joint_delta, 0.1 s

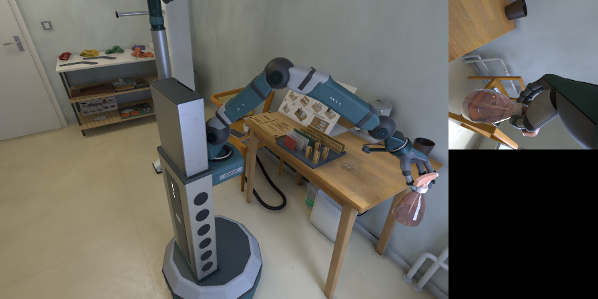R joints 55 35 83 11 -52, 459 -596 928, -17 -59 -79, 96 -27 0, 31, tips 16 21 124, 23 62 123, 8 74 125. Torso joints 499. Base. Camera -386 -752 1475, 45 70 -56, 84 -55 -2

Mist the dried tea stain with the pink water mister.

R456514479508499485t500522494i499497499m499480493 B500500500
